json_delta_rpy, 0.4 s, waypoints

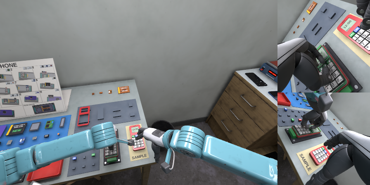R 348 51 908, -11 14 -98, 57 82 6, 96, tips 15 -12 123, 21 106 124, 4 106 125. L 344 212 862, -19 2 -98, -89 -43 16, 4, tips 17 -33 107, 18 -61 108, 6 -44 71. Base. Camera 119 22 1455, 68 19 -71, 27 -96 0

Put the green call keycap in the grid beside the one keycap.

{"right": {"position": {"x": -0.1, "y": -0.1, "z": -0.1}}, "left": {"position": {"x": -16.0, "y": 20.7, "z": 9.1}, "rotation": {"roll": -0.1, "pitch": -3.4, "yaw": -25.4}, "thumb": {"thumb_x": 0.0, "thumb_y": -0.8, "thumb_z": 0.0}, "index": {"index_x": -0.5, "index_y": 0.4, "index_z": -0.2}, "middle": {"middle_x": 0.0, "middle_y": 0.0, "middle_z": 2.0}}, "base": {"forward": 0.1, "left": 0.0, "turn_left": 0.0}}
